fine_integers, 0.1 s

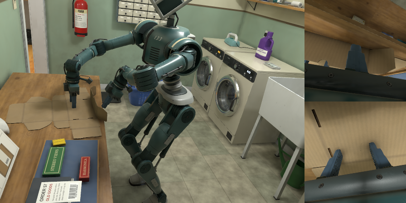R 522 -40 815, 1 0 -100, 0 100 0, 60. L 384 78 848, 48 -8 -87, 4 100 -7, 0. Base. Camera 704 1148 1463, -43 -78 -45, -90 42 14
52227,-3973,81479,44,31315,-22,5954,38369,7798,84760,250,26370,-1007,0,0,0,0

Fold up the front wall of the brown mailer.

52052,-4200,80193,2,31388,-254,5959,36200,10063,84185,262,27556,-4206,0,7,-7,-3
